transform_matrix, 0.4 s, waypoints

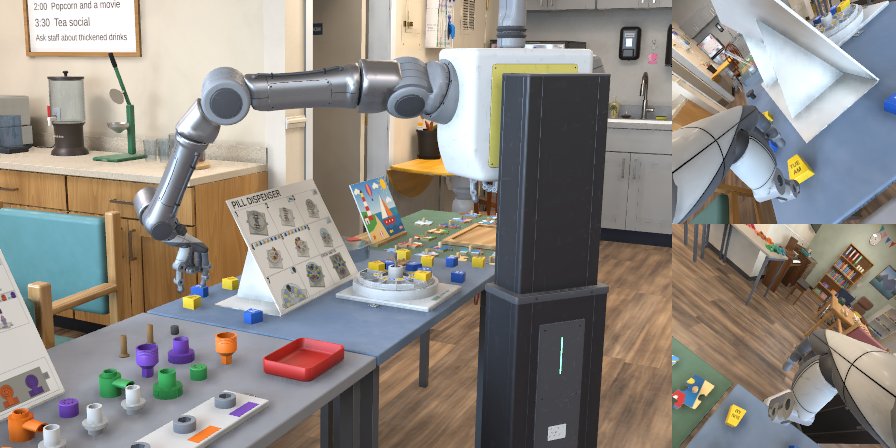R 486 -238 203, 0 0 -100, -72 -69 0, 35, tips 13 15 134, 16 86 135, 7 47 80, -11 43 71. L 418 639 57, 0 1 -100, -54 84 0, 36, tips 13 -14 134, 16 -86 136, 7 -47 80, -11 -43 72. Base. Camera -1527 1078 600, 90 -38 -20, -39 -92 0
right matrix: 0.693 -0.721 -0.005 0.486 -0.721 -0.693 -0.002 -0.238 -0.002 0.004 -1.000 0.203; gripper: 0.035; thumb: 0.013 0.015 0.134; index: 0.016 0.086 0.135; middle: 0.007 0.047 0.080; ring: -0.011 0.043 0.071
left matrix: -0.843 -0.538 0.003 0.418 -0.538 0.843 0.007 0.639 -0.006 0.004 -1.000 0.057; gripper: 0.036; thumb: 0.013 -0.014 0.134; index: 0.016 -0.086 0.136; middle: 0.007 -0.047 0.080; ring: -0.011 -0.043 0.072
base: 0.000 0.000 0.000

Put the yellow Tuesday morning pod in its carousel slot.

right matrix: 0.693 -0.721 -0.004 0.486 -0.721 -0.693 -0.001 -0.238 -0.003 0.004 -1.000 0.203; ring: -0.011 0.044 0.071
left matrix: -0.835 -0.550 -0.002 0.418 -0.550 0.835 -0.003 0.639 0.003 -0.001 -1.000 0.032; gripper: 0.019; thumb: 0.015 -0.026 0.134; index: 0.016 -0.072 0.136
